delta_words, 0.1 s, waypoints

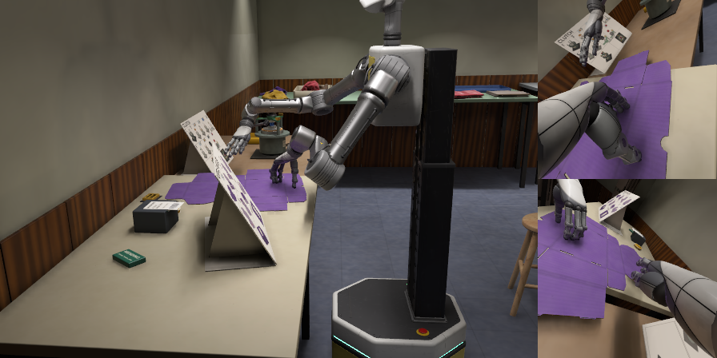R -135 541 2258, -5 98 -17, -38 -17 -91, 36, tips 30 105 101, 29 155 104, 5 160 117, -19 157 105. L 55 587 1994, -1 100 0, 66 1 -75, 80, tips 11 -2 134, 25 -98 135, 6 -100 135, -11 -99 131. Base. Camera 1385, -1 28 96, 100 3 0

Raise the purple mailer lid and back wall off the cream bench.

R left 19 down 17 away 12 tipaway 4 cw 3 tipright 1 open 1t500500500i500501499m500505493 L right 1 down 11 near 3 tipright 1 close 15t500497501i500500500m500503501r500500500 B500500500
